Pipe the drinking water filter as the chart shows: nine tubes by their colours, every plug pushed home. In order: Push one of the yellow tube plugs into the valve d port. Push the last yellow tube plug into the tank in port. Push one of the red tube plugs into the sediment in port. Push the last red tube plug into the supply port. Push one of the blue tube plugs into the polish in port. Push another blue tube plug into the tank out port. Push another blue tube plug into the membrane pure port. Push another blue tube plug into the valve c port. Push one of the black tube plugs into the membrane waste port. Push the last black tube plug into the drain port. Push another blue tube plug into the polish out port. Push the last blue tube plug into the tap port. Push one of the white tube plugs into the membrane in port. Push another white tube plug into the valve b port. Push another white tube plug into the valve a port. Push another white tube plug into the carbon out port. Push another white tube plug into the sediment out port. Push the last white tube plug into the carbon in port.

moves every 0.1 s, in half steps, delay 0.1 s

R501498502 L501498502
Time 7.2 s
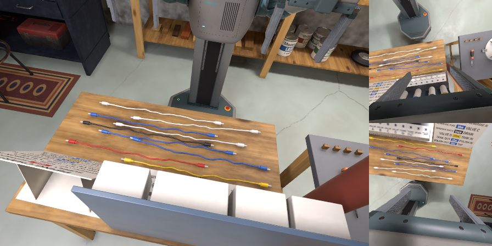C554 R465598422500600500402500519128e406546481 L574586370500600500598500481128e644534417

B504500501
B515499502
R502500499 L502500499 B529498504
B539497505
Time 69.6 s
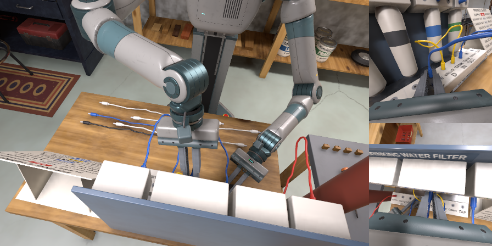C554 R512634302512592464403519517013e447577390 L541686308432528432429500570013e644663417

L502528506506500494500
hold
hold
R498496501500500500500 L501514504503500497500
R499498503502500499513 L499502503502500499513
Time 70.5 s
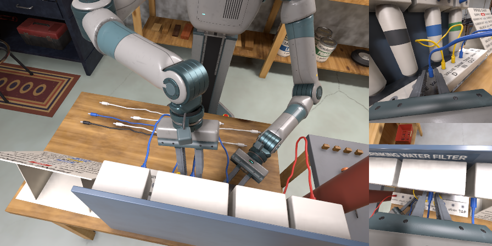C554 R512634302512593464403519517026e447577390 L541686308432528432429500570026e644663417

R488474521 L512488523
R473456537 L528482543499500498500
R446446563500504500500 L536472566503504490500
R418454586502510499500 L534464579506508481500e569474521
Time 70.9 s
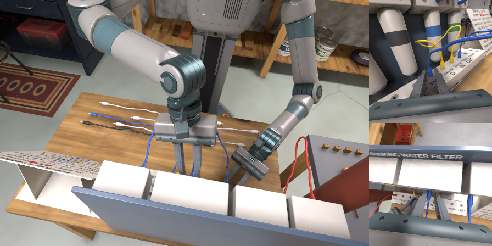C554 R510631304512593464403519517026e444575391 L543685311432528432429500570026e646664420

R397472599504522501500 L527462577510514469500e572450488
R384490604505534502500 L517468574513520459500
R381508603508544504500 L510472566515522452500
R379522602508550506500 L506476566516524450500
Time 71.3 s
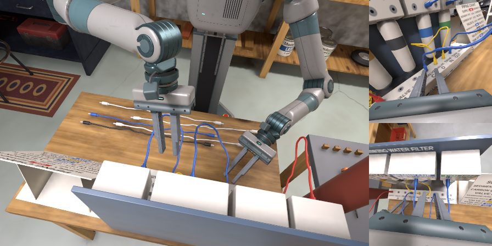C554 R494624320508593463406519528026e426571401 L549679324434542438434507575026e657658421

R380536599508552506500 L504478566516524450500
R381548596508552506500 L503478569518524449500
R384562591508550506500 L499480570518524449500
R386574586508550504500 L495482570518524449500
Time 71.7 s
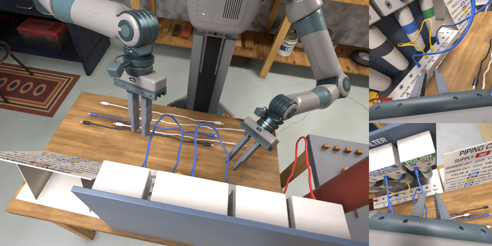C554 R474630337495594466418515555026e411572413 L550676335442565451449518584026e661647410

R389582583506550504500 L492486568518524449500
R391586582506550504500 L490488569518524449500
R393584582506550506500 L488494570518524449500
R395580583508550506500e459534559 L486498568518524447500
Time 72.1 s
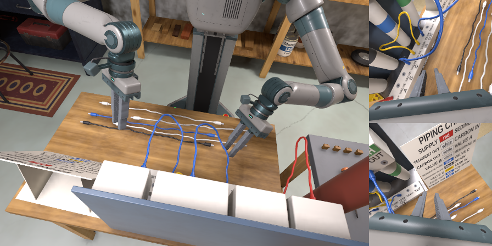C554 R454644352483595473438511578026e401579425 L549673347459585466467521592026e654639397

R394578585508550506500e462530560 L481504568518522447500
R394576585506550504500e461526564 L479508567518522447500e393458423
R393576588506550504500 L474512564518522449500e390442422
R394572585506550504500 L472514559516524450500e388424422
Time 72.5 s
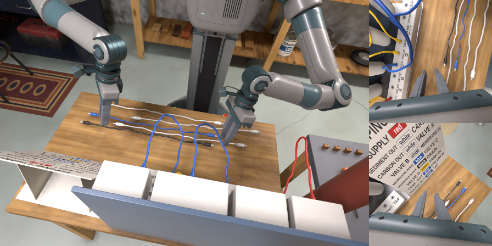C554 R435658366474595484465506593026e393585437 L546674359483596479486519597026e638634384

R395576587506550506500 L468520554516524450500e376420431
R398576584506550506500 L465526546516522450500e365422441
R404580582505548507500 L466534529517520452500e363428454
R412582575504544505500 L471544514517518456500e370434467
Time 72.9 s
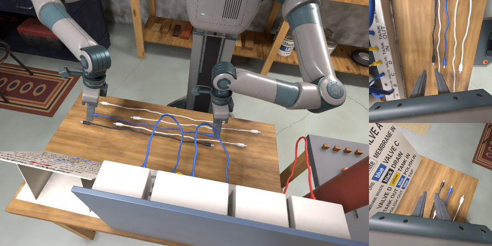C554 R417672381468595496494502600026e387589449 L540678368511599488505511599026e617620372

R432580560503532503500 L482554504512514466500e400452482
R455570541503520501500 L491556499507510478500e429468491
R478546522 L497540499
hold
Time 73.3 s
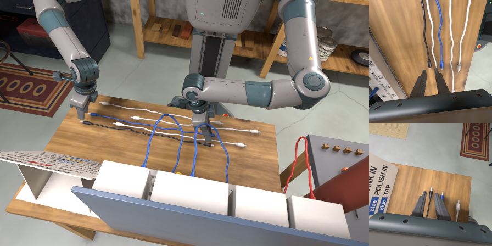C554 R403686392467594506516500599026e385593457 L536687370533594494516501599026e598611368

hold
hold
hold
hold
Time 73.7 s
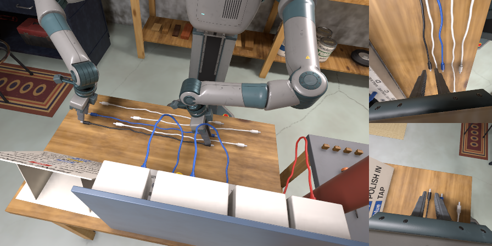C554 R402689394466594506517500598026e385594458 L536689369534594494517500599026e596611368

R504498501 L503498501
L504498501
hold
hold
R503496501
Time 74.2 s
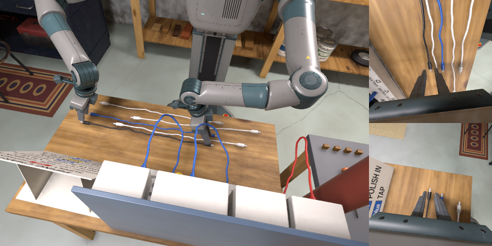C554 R402689393466594506517500598026e385594457 L536689369534594494517500599026e597611368

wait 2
R504528499498498501500 L505528496500502500500
R506554498499494503500 L506554492500504500500
R504562501 L506562492
R504546499 L502546495
